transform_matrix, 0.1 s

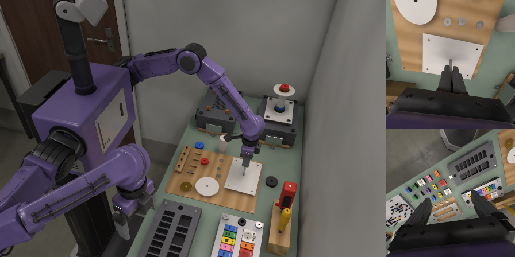R 369 -330 374, 0 0 -100, 29 96 0, 94. L 591 206 94, 0 0 -100, 3 100 0, 8. Base. Camera 628 -732 1092, -21 72 -66, 96 29 1
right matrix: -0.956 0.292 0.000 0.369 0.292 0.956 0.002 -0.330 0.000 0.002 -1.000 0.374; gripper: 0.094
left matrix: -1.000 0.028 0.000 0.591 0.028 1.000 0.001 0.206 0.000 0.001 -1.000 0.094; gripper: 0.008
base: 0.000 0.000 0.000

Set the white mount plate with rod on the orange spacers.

left matrix: -1.000 0.027 0.001 0.590 0.027 1.000 0.004 0.209 -0.001 0.004 -1.000 0.117; gripper: 0.000
